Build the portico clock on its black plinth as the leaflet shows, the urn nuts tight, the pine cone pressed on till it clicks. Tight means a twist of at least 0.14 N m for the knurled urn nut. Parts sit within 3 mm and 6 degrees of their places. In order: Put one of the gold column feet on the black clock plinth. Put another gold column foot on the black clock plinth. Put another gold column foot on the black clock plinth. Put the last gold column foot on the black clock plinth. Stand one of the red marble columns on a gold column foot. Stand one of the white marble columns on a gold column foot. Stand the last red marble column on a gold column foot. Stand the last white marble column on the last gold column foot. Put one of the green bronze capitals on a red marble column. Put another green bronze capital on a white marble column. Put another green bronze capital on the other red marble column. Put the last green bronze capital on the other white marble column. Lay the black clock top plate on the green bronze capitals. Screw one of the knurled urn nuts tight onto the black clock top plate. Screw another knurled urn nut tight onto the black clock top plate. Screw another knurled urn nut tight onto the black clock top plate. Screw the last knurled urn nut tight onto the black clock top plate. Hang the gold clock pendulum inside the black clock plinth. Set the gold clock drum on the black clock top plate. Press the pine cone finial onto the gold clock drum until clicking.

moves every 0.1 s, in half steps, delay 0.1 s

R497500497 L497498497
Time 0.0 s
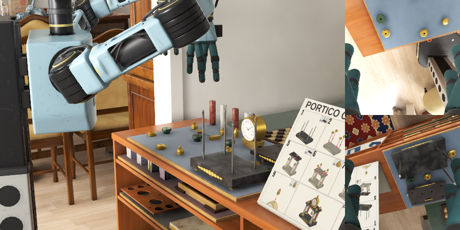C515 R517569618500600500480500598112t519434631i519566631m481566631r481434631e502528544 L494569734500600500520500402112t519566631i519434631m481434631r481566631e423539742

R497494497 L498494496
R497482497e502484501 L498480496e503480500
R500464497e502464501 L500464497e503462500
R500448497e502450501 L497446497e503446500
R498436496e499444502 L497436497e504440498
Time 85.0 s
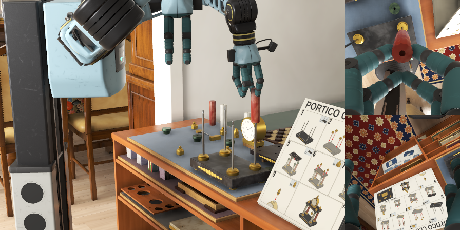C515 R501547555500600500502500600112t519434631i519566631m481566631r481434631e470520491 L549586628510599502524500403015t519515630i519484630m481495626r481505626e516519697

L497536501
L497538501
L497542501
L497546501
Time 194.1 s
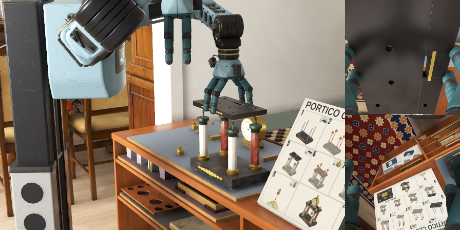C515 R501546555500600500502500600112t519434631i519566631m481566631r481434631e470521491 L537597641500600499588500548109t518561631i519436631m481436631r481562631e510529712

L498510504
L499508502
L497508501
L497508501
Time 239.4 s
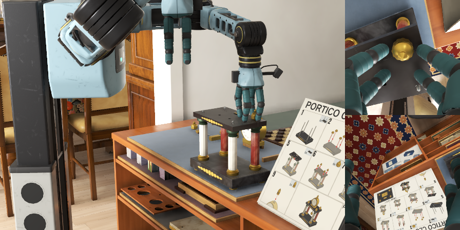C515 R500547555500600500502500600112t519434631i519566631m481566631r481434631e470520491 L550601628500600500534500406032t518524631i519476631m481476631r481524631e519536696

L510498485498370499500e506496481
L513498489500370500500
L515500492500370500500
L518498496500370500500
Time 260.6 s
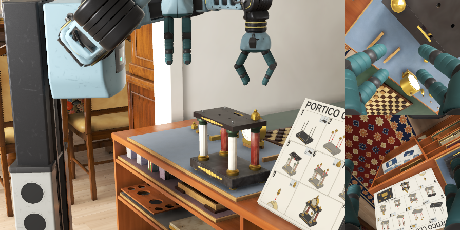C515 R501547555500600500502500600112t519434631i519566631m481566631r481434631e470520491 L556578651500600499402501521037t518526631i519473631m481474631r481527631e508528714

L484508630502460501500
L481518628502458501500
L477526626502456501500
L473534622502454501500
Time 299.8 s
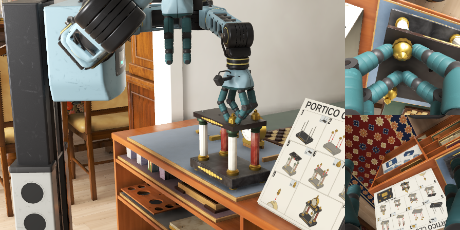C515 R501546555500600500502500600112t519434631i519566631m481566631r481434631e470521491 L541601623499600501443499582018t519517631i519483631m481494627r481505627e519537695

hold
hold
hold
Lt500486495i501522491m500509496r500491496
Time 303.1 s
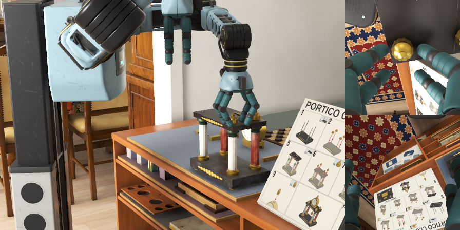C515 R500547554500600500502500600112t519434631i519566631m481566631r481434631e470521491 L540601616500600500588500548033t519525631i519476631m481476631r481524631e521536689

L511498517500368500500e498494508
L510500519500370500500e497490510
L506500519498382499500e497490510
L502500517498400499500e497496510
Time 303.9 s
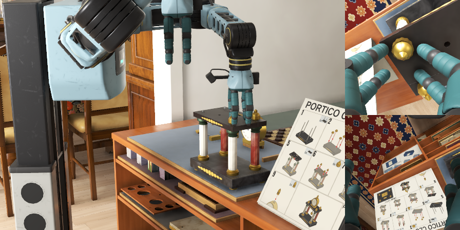C515 R500546555500600500502500600112t519434631i519566631m481566631r481434631e470521491 L542601620500600500499500600033t519525631i519476631m481476631r481524631e520535692

hold
hold
Lt500495500i500505500m500504500r500496500
hold
Lt500495500i500505500r500496500
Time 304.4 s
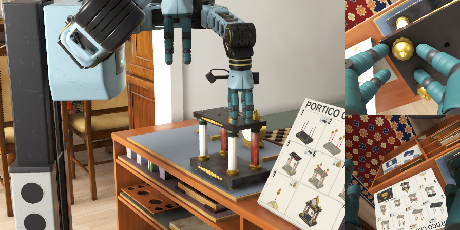C515 R500547555500600500502500600112t519434631i519566631m481566631r481434631e470521491 L542601620500600500499500600027t519521631i519478631m481478631r481522631e520535692

Lt500495500i500505500m500504500r500496500
Lt500495500i500505500m500504500r500496500
Lt499500500i500505500r500496500
Lt500501500i500500499m500504501r500496501
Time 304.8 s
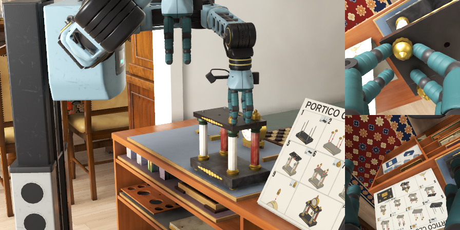C515 R500546555500600500502500600112t519434631i519566631m481566631r481434631e470521491 L542601620500600500499500600021t519519632i519481632m481482631r481517631e520535693

Li500500499m500504500r500496500
Lm500504500r500496500
Lm500505500r500495500
Lm500505500r500495500
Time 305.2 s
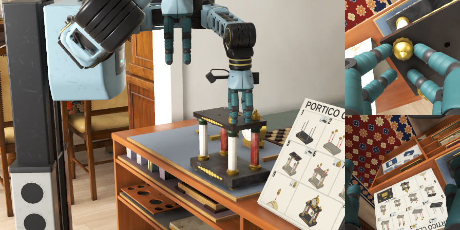C515 R501547555500600500502500600112t519434631i519566631m481566631r481434631e470521491 L542601620500600500499500600023t519520632i519481631m481486631r481513631e520535692

Lr500495500
Lm500505500r500495500
Lm500505500r500495500
Lm500505500r500495500
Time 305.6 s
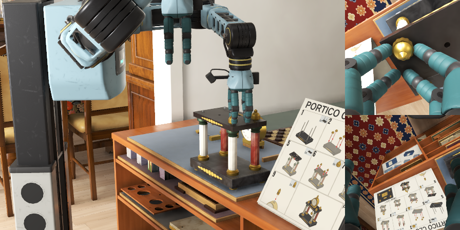C515 R500547555500600500502500600112t519434631i519566631m481566631r481434631e470521491 L542601620500600500499500600023t519520632i519481631m481492631r481507631e520535692

Lt500498500i500501500m500501500r500499500
Lt500490497i500512496m500511494r500489494
Lt500483493i500523490m500521487r500479487
L497500501500506500500t500479490i500529485m500527482r500473481
L497500496500534500500r500474482
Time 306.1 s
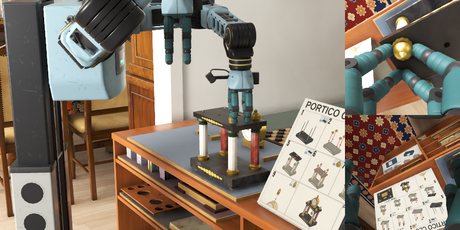C515 R501547555500600500502500600112t519434631i519566631m481566631r481434631e470521491 L542601620500600500500500600018t519517630i519483630m481494630r481505630e520535692

L497498489500566500500i500529485m500526483
L492498485500600500500t500482492r500474483
L489498483500622500500
L484498483500632500500
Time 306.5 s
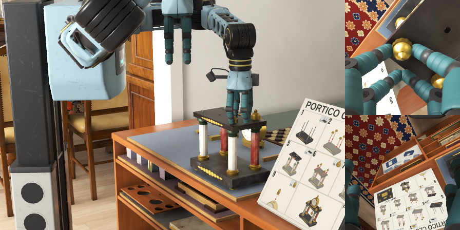C515 R501547555500600500502500600112t519434631i519566631m481566631r481434631e470521491 L542601618500600500550500586018t519516630i519483630m481494630r481504630e520536691

L481498485500636500500
L478498490500636500500
L476498494500638500500
L475498500500638500500e500498500
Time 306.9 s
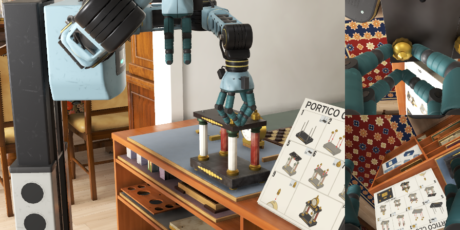C515 R501547555500600500502500600112t519434631i519566631m481566631r481434631e470521491 L539601615500600500598500520018t519517630i519483630m481494630r481504630e521537689

L475498505500638500500e498496508
L476498510500636500500e497496510
L479498514500636500500e496500516
L482498517500636500500e496500516
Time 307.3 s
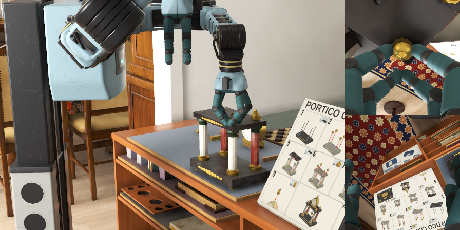C515 R500547554500600500502500600112t519434631i519566631m481566631r481434631e470521491 L535601616500600500580500440018t519516630i519483630m481494630r481504630e520536691

L487498520500638500500e495500518
L490498522500638500500e494498520
L494498524500638500500
L500498525500638500500
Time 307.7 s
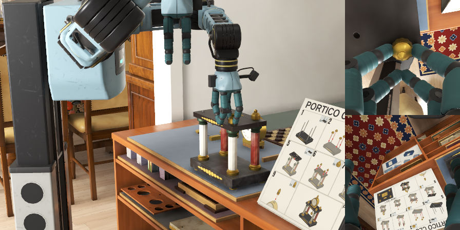C515 R500547554500600500502500600112t519434631i519566631m481566631r481434631e470521491 L533601620500600500508500400018t519516630i519483630m481494630r481504630e519536694

L504498522500636500500
L509498521500636500500
L513498518500638500500
L517498516500638500500
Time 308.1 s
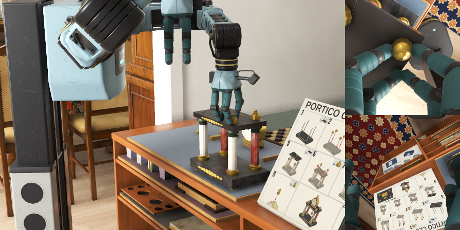C515 R500546555500600500502500600112t519434631i519566631m481566631r481434631e470521491 L534601623500600500431500428018t519517630i519483630m481494630r481504630e518537697

L518498512500636500500
L519498508500622500500e499494502
L516498504500608500500
L513498500500590500500
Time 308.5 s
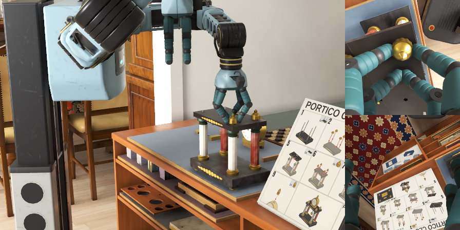C515 R500547555500600500502500600112t519434631i519566631m481566631r481434631e470521491 L537601625500600501400500496018t519517630i519483630m481494630r481504630e518536698

L512498499498576499500
L508498498498560499500
L505498498500544500500
L503498499500526500500
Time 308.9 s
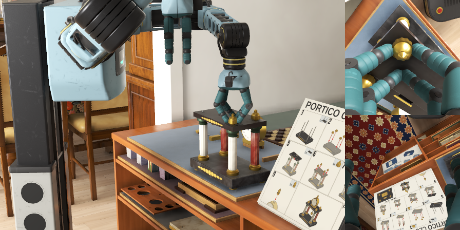C515 R500546555500600500502500600112t519434631i519566631m481566631r481434631e470521491 L539601625500600500407500536018t519517630i519483630m481494630r481504630e518537697

hold
hold
hold
L500498500500512500500
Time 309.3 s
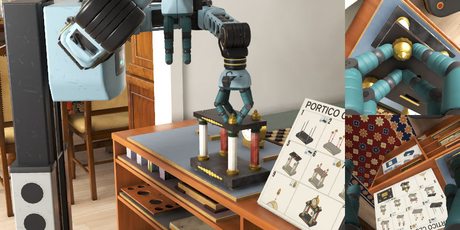C515 R500546555500600500502500600112t519434631i519566631m481566631r481434631e470521491 L540601625500600500409500541018t519517630i519483630m481494630r481504630e518537697

L503498499500524500500
L504498497500538500500
L505498496500548500500
L506498494500552500500i501530485
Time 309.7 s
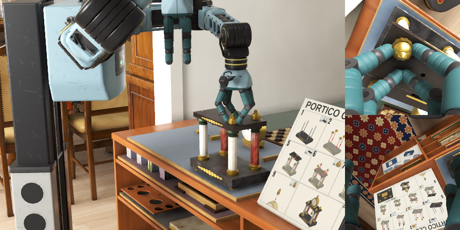C515 R500546555500600500502500600112t519434631i519566631m481566631r481434631e470521491 L540601624500600501418500558018t520517630i519483630m481494630r481504630e518537697

L506498494500554500500
L503498495500550500500i501529485
L503498495500544500500t499481492i501529484
L500498496500534500500i501529484
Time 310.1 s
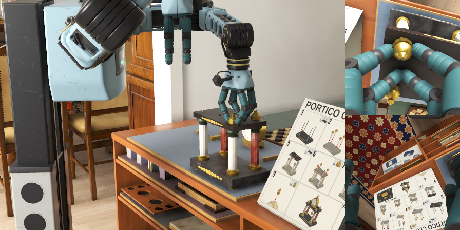C515 R501547555500600500502500600112t519434631i519566631m481566631r481434631e470521491 L541601623500600501439500580018t520517630i519483630m481494630r481504630e519537695

L499498497500524500500i501529484
Li501529484
Li501529484
Li502529484
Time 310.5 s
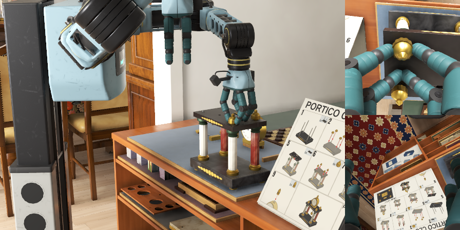C515 R501547555500600500502500600112t519434631i519566631m481566631r481434631e470521491 L542601623500600501448500585019t520518631i519483630m481494630r481505630e519537695

Li502529484
Li502529484
Lt499486495i501523489m500520488r500480488
Lt500495499i501508498m500507497r500493497
Lt500501500i500499500m500499500r500501500
Lt500503500i500497500m500497500r500503500
Lt500505500i500495500m500495500r500505500
L499500502500502500500t499509500i500491500m500485500r500516500
Lt499507500r500516500
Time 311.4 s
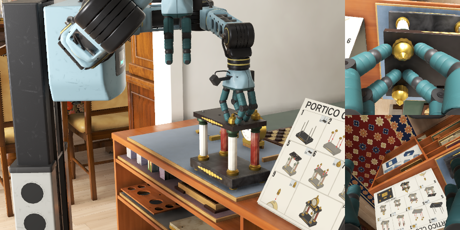C515 R500547554500600500502500600112t519434631i519566631m481566631r481434631e470521491 L542601622500600501448499586030t520523631i519478631m481488630r481511631e519537695

Lt499501500i500498500m500488500
Lm500494500r500507500
L496498503498496499500
L496498503498488499500
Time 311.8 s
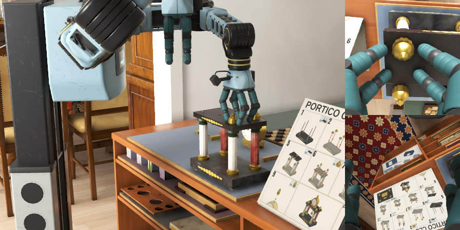C515 R501547555500600500502500600112t519434631i519566631m481566631r481434631e470521491 L542601622500600501448500585034t519525631i519475631m481477631r481523631e519537695

L494498506500462500500
L490500510500432500500
L486500513500402500500e495492513
L482498513500384500500
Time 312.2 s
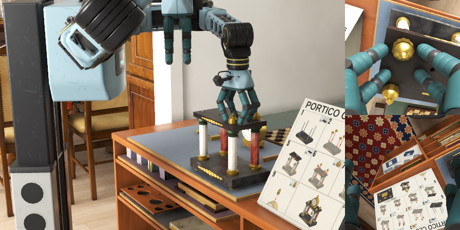C515 R501547555500600500502500600112t519434631i519566631m481566631r481434631e470521491 L541601624500600500421500562033t519525631i519475631m481477631r481524631e518537696

L479498509500374500500
L477498506500370500500
L477500501500368500500
L479500498500370500500
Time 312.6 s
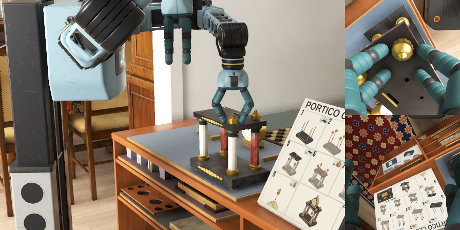C515 R500547555500600500502500600112t519434631i519566631m481566631r481434631e470521491 L537601625500600501401500488033t519525631i519475631m481477631r481524631e518536698

L481498494500382500500
L483498493498400499500
L488498496498434499500
L494500499
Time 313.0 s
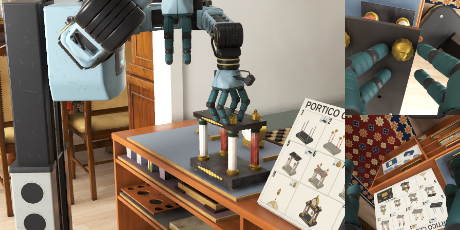C515 R500547555500600500502500600112t519434631i519566631m481566631r481434631e470521491 L534601623500600500427500432033t519525631i519475631m481477631r481524631e518537698

hold
hold
hold
Lt500495500i500504500m500504500r500496500
hold
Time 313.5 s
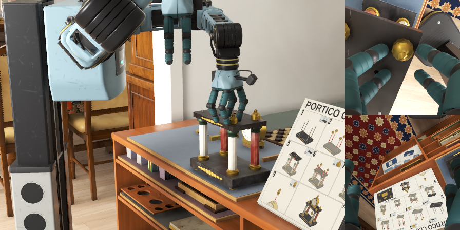C515 R501547555500600500502500600112t519434631i519566631m481566631r481434631e470521491 L534601623500600500430500429032t519524631i519476631m481477631r481523631e518537698

Li500504500
Lt500495500i500504500m500504500r500496500
Lt500495500i500504500m500504500r500496500
Li500504500
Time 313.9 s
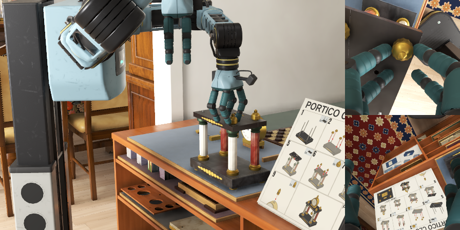C515 R500547555500600500502500600112t519434631i519566631m481566631r481434631e470521491 L534601623500600500430500429022t519518631i519481631m481482631r481519631e518537698

Lt500501500i500499500m500504500r500496500
Lm500504501r500496501
hold
Lm500504500r500496500
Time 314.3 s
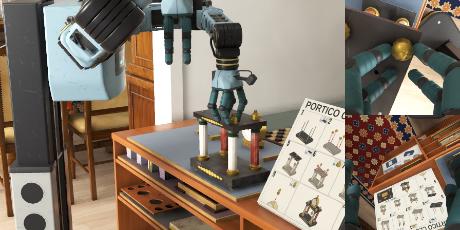C515 R501547555500600500502500600112t519434631i519566631m481566631r481434631e470521491 L534601623500600500430500429023t519519631i519480631m481486631r481515631e518537698

Lm500505500r500495500
Lm500506500r500494500
Lm500505500r500495500
Lm500505500r500495500
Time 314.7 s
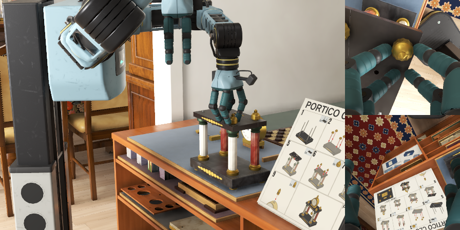C515 R500547555500600500502500600112t519434631i519566631m481566631r481434631e470521491 L534601623500600500430500429024t519519631i519480631m481491631r481509631e518537698

Lt500498499i500501499m500502499r500498499
Lt500491497i500513496m500512494r500488494
Lt500483493i500524490m500522487r500478487
Lt500479491i500529486m500527482r500472482
L499498502500502500500r500474483
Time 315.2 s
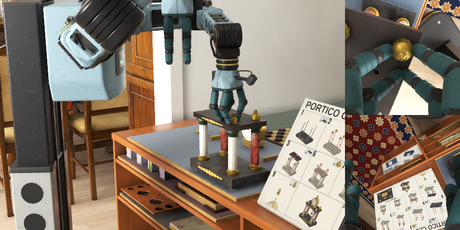C515 R500547555500600500502500600112t519434631i519566631m481566631r481434631e470521491 L534601623500600500430500429018t519517630i519483630m481495630r481505630e518537698

L499498502500510500500
L500498504500518500500t499481492
L502498505500524500500
L502498505500530500500
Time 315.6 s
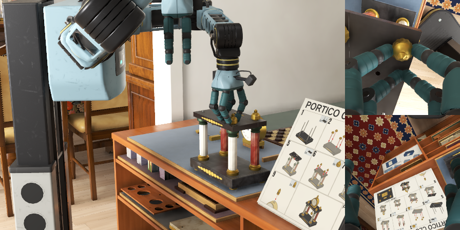C515 R501547555500600500502500600112t519434631i519566631m481566631r481434631e470521491 L535601624500600500424500435018t519516630i519483630m481495630r481505630e518537698

L503498506500542500500e499492502
L506498506500554500500
L506498506500554500500
L504498505500544500500
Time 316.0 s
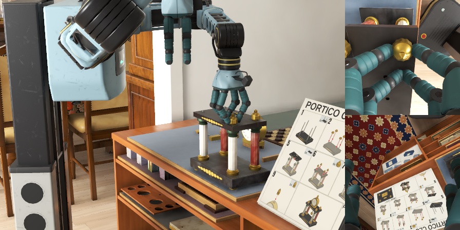C515 R500547555500600500502500600112t519434631i519566631m481566631r481434631e470521491 L536601624499600500409500459018t519517630i519483630m481495630r481505630e518536698

L503498504500528500500
hold
hold
hold
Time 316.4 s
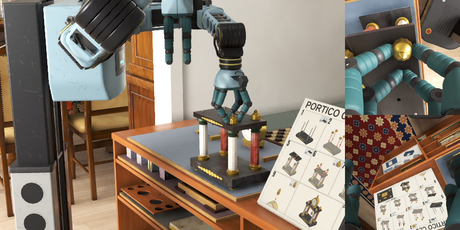C515 R500547555500600500502500600112t519434631i519566631m481566631r481434631e470521491 L536601625499600501405499469018t519517630i519483630m481495630r481505630e518536698

hold
L501498503498514499500
L503498504498526499500
L505498503498540499500
L505498503500548500500
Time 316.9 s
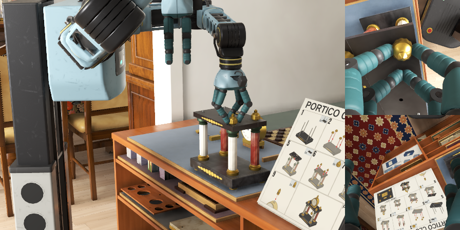C515 R500546555500600500502500600112t519434631i519566631m481566631r481434631e470521491 L537601625500600500402500478018t520517630i519483630m481495630r481505630e518536698

L508498502500554500500
L508498502500554500500
L506500506501550498500
L505500507501544498500
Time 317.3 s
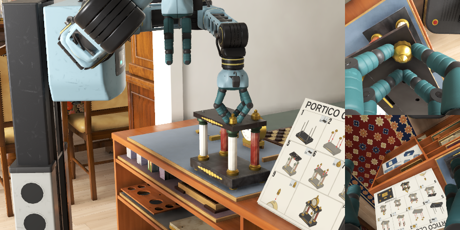C515 R500547554500600500503500600112t519434631i519566631m481566631r481434631e470521491 L538601624499600500400499509016t519516630i519484630m481495630r481505630e518537698

L504500509500534500500
L504500509500524500500
L504500509500514500500
hold
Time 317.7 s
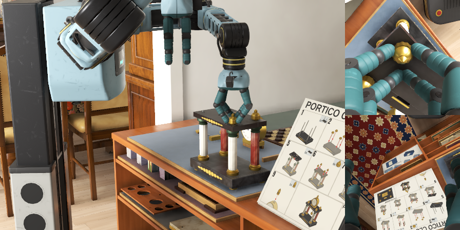C515 R500547554500600500502500600112t519434631i519566631m481566631r481434631e471521491 L539601624500600500404500528017t520517630i519484630m481495630r481505630e518537697

hold
hold
hold
L502500505500512500500
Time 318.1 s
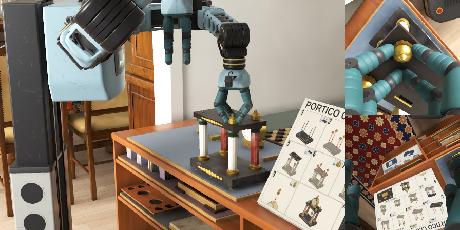C515 R500547554500600500502500600112t519434631i519566631m481566631r481434631e470521491 L539601624500600500405500530017t519517631i519484630m481495630r481505630e518537697

L503500506500522500500
L504500505500530500500
L504500505500534500500
L505500503500536500500
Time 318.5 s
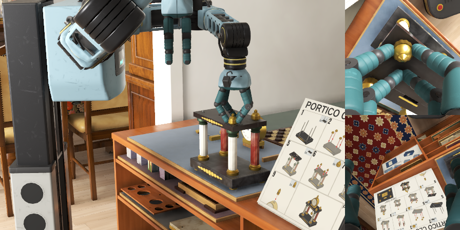C515 R500547554500600500502500600112t519434631i519566631m481566631r481434631e470521491 L539601624500600500410500543017t519517631i519483630m481495630r481505630e518537697

L504500502500536500500
L504500500500532500500
L502500501500524500500
hold
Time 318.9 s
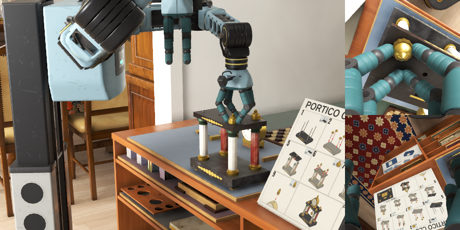C515 R500546555500600500502500600112t519434631i519566631m481566631r481434631e470521491 L540601624500600500420500560018t520517631i519483630m481495630r481505630e519537696

L501500503500508500500
hold
Li501528486
Li501528486
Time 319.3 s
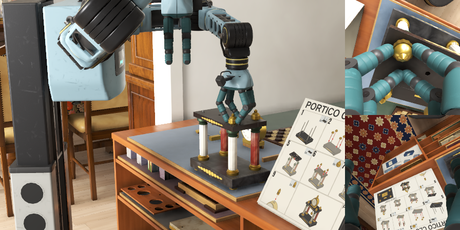C515 R500547554500600500502500600112t519434631i519566631m481566631r481434631e470521491 L540601623499600500423499564018t520517631i519483630m481495630r481505630e519537696

Lt499485494i501521490m500520488r500480488
Lt500495499i500508498m500507497r500493497
Lt500501500i500499500m500499500r500501500
Lt500503500i500497500m500497500r500503500
Lt499505500i500495500m500495500r500505500
Lt499511499i500487500m500482500r500518500
